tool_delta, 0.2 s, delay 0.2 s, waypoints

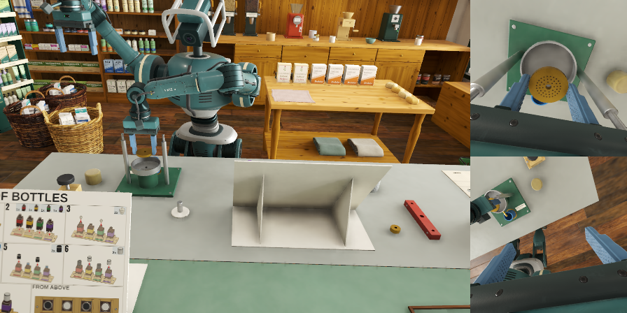R -523 223 1147, 0 100 0, -97 0 24, 110. L -305 541 1031, 0 100 0, -100 0 3, 58. Base. Camera 688, 1 47 88, 100 -3 0

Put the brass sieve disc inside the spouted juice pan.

R500500499 L510500530500500500490 B500500500
